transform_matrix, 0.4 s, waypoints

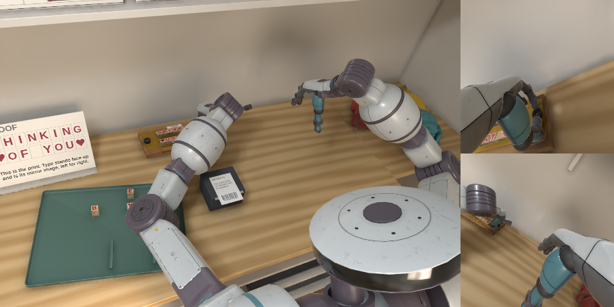R 720 -282 245, 0 0 -100, 100 0 0, 119, tips 21 -14 152, 30 130 154, 6 130 155. L 956 -25 28, 7 1 -100, -97 -23 -7, 8, tips 24 -38 133, 31 -76 135, 9 -56 79. Base. Camera -13 418 1018, 60 -35 -72, -39 -91 12
right matrix: 0.000 1.000 0.000 0.720 1.000 0.000 -0.001 -0.282 -0.001 0.000 -1.000 0.245; gripper: 0.119; thumb: 0.021 -0.014 0.152; index: 0.030 0.130 0.154; middle: 0.006 0.130 0.155
left matrix: 0.225 -0.972 0.071 0.956 -0.974 -0.225 0.011 -0.025 0.006 -0.072 -0.997 0.028; gripper: 0.008; thumb: 0.024 -0.038 0.133; index: 0.031 -0.076 0.135; middle: 0.009 -0.056 0.079
base: 0.000 0.000 0.000

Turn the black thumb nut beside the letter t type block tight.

right matrix: 0.000 1.000 -0.001 0.720 1.000 0.000 0.000 -0.282 0.000 -0.001 -1.000 0.245
left matrix: -0.023 -0.997 0.072 0.956 -1.000 0.022 -0.006 -0.025 0.005 -0.072 -0.997 0.027; gripper: 0.000; thumb: 0.029 -0.056 0.124; index: 0.030 -0.058 0.125
